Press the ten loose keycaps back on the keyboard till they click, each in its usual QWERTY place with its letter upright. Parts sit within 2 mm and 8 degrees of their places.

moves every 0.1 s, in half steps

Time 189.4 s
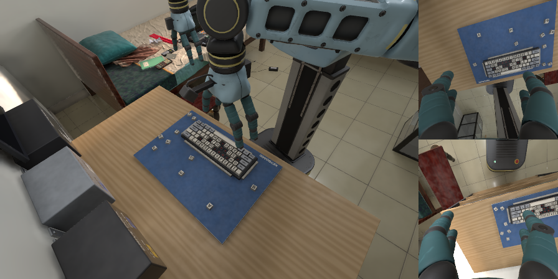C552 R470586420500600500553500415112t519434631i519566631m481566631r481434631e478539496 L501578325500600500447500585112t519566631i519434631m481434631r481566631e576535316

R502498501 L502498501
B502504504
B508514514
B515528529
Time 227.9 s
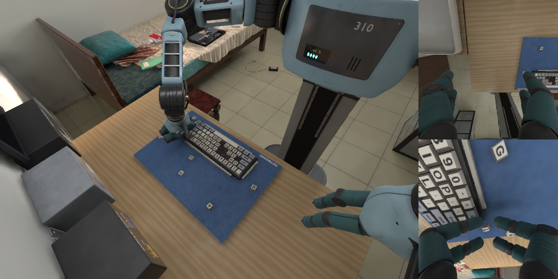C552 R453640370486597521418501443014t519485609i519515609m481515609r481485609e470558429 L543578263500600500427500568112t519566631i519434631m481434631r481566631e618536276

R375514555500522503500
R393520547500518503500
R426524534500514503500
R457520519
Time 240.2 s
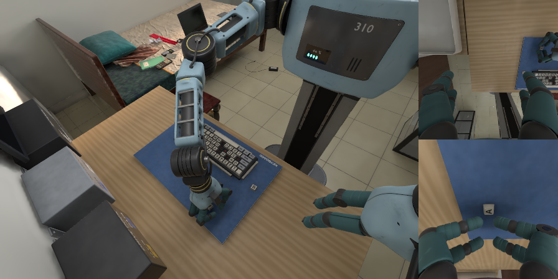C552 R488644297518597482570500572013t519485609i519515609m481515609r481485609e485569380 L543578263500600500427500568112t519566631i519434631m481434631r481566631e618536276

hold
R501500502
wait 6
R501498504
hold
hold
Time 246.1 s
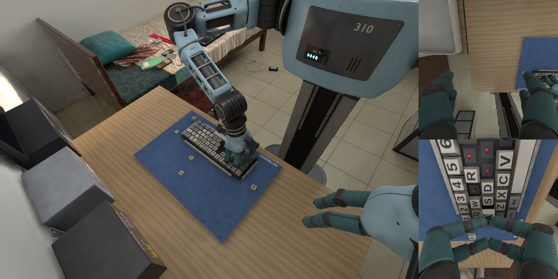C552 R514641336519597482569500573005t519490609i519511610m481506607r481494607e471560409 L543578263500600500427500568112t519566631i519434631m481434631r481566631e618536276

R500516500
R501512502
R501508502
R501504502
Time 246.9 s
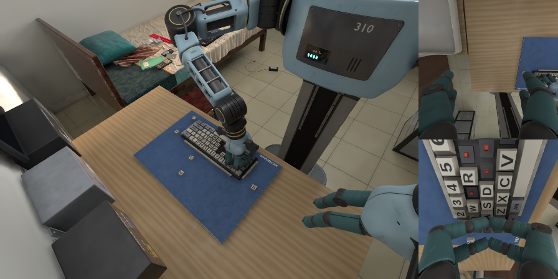C552 R514644336519597482568500573000t519493607i519509607m481507608r481493608e472561408 L543578263500600500427500568112t519566631i519434631m481434631r481566631e618536276

Rt500495502i500504502m500505502
Rt500496502
R501500502t500496501
R501496502t500498501m500501500
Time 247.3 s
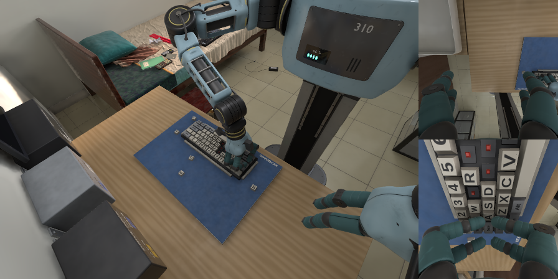C552 R514644335519597482568500573007t519488609i519512609m481511609r481488609e472561408 L543578263500600500427500568112t519566631i519434631m481434631r481566631e618537276

R502490503t500504500i500495500m500495500r500505500
hold
R502492503t500505500i500495500m500495500r500505500
R501496502t500505500i500495500m500495500r500505500
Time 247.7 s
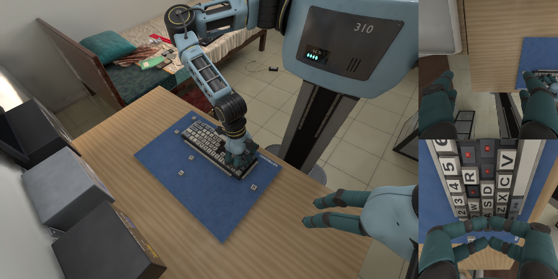C552 R514643336519597482568500573000t519492609i519508609m481507609r481492609e471561409 L543578263500600500427500568112t519566631i519434631m481434631r481566631e618536276

Rt500501499i500498498m500498498r500502498
Rt500503498i500495497m500495497r500505497
Rt500502499i500497498m500496498r500504498
Rt500502499
Rm500497498r500503498
R501502502
R501508502
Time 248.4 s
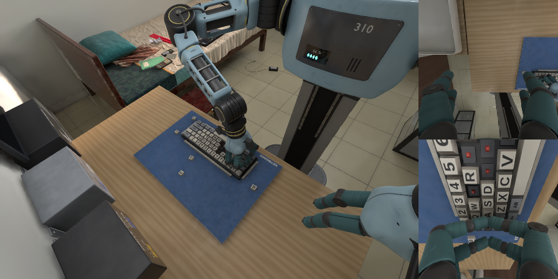C552 R514642336519597482568500573000t519494609i519506609m481506610r481494610e471561409 L543578263500600500427500568112t519566631i519434631m481434631r481566631e618536276

R501514502t500501499
R501518502m500498498r500502498
R501520502t500502499i500497498m500496497r500503497
R500522503t500503498i500495497m500494495r500506495
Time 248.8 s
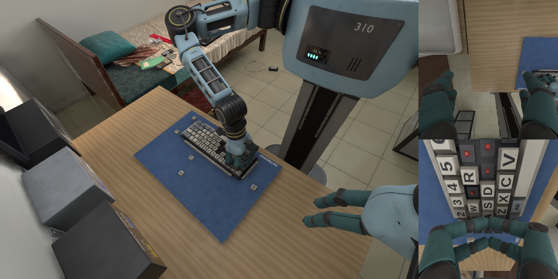C552 R514644335519597482568500573000t519494607i519506607m481506609r481494609e472562408 L544578263500600500427500568112t519566631i519434631m481434631r481566631e618536276

R500520503m500493495r500507495
Ri500494498
hold
Rr500506496
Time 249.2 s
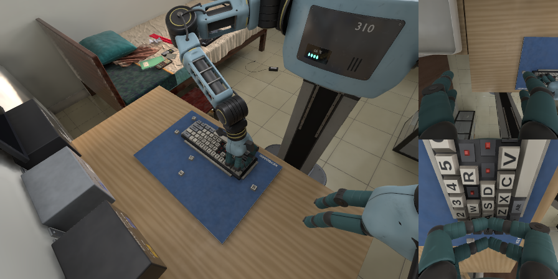C552 R514645335518597483568501573000t519494606i519506606m481505609r481494609e472562408 L544578263500600500427500568112t519566631i519434631m481434631r481566631e618537276

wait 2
R500508503
R500498503i500496499m500495497r500505497
R501484502t500501500i500499500m500498499r500502499e497486507
R504472495t500499500i500501500m500501500r500499500
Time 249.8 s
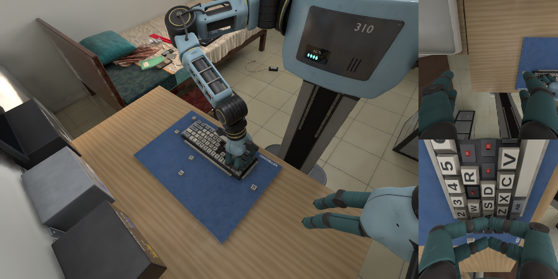C552 R514644335518597483568500573000t519494607i519506607m481506609r481494609e472561408 L543578262500600500427500568112t519566631i519434631m481434631r481566631e618537276

R515468472498496497500t500493501i500507501m500509500r500491500
R527476449499492498500t500492501i500507501
R539488420499488498500t500494502i500507502
R546500403500486500500t500497501i500504501
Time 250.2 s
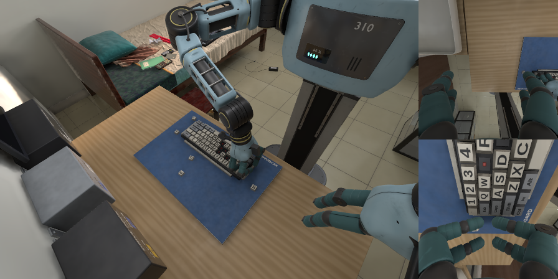C552 R518640326520597483565500576011t519486608i519513608m481514609r481486609e473560401 L543578263500600500427500568112t519566631i519434631m481434631r481566631e618536276

R548512402500486500500
R543520412498488501500m500501500
R531522441498492501500
R519520464498494501500
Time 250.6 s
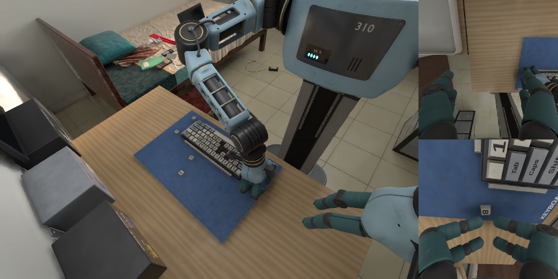C552 R525643312521597485559499581013t519486609i519515609m481515609r481485609e480564386 L543578262500600500427500568112t519566631i519434631m481434631r481566631e618536276

hold
R502506496
hold
hold
hold
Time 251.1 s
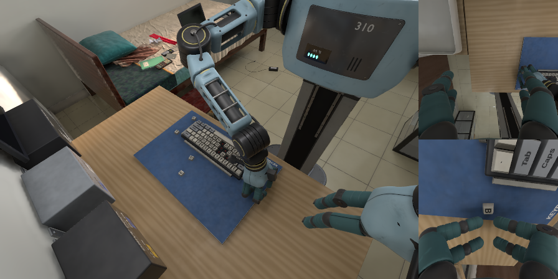C552 R525644311521597485558500581013t519486609i519515609m481515609r481485609e482565384 L543578263500600500427500568112t519566631i519434631m481434631r481566631e618536276

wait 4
R500508503t500501500i500498499m500498499r500502499
R500518503497502500500t500502499i500496498m500495498r500504498
R500522503t500501500i500499500m500498499r500501499
R500520503t500502499i500497499m500497498r500503498
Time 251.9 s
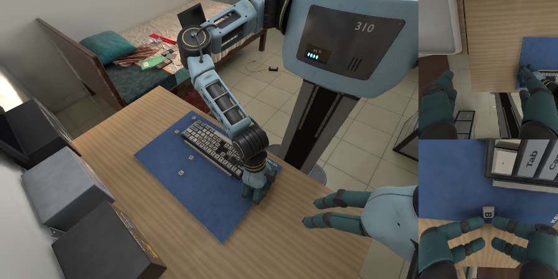C552 R525647311521596484559500581009t519487608i519513608m481512608r481487608e482566384 L543578263500600500427500568112t519566631i519434631m481434631r481566631e618536276

R500512503500500500500t500500501i500501501m500501501r500499501
Ri500501501
hold
Rt500505500i500496501m500496501r500504501
